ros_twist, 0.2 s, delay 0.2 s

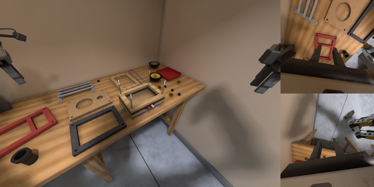R 387 -412 1116, 1 0 -100, -88 47 0, 37. L 441 476 1113, 1 0 -100, -65 -76 0, 37. Base. Head 0 40. Camera 121 0 1305, 77 0 -64, 0 -100 0

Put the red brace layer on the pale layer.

right_twist: {linear: {x: 0.000, y: 0.000, z: 0.000}, angular: {x: 0.00, y: 0.00, z: 0.00}}
right_gripper: {position: 0.037}
left_twist: {linear: {x: 0.000, y: 0.000, z: 0.000}, angular: {x: 0.00, y: 0.00, z: 0.00}}
left_gripper: {position: 0.037}
cmd_vel: {linear: {x: -0.170, y: 0.000}, angular: {z: 0.08}}
head: {pan: 0.00, tilt: 0.00}
